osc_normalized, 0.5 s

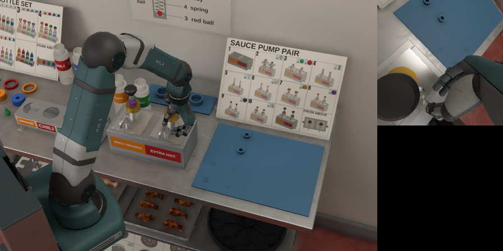R 462 156 170, -39 48 -78, 42 -67 -62, 24, tips 14 26 125, 21 65 125, 4 65 125. Base. Camera -166 -826 1350, 41 57 -71, 80 -61 -3

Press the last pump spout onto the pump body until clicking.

[0.027, -0.001, -0.060, 0.000, 0.000, 0.000, 0.66, 0.007, 0.019, -0.003, 0.000, 0.000, 0.000, 0.000, 0.000, 0.000, 0.000, 0.000, 0.000]
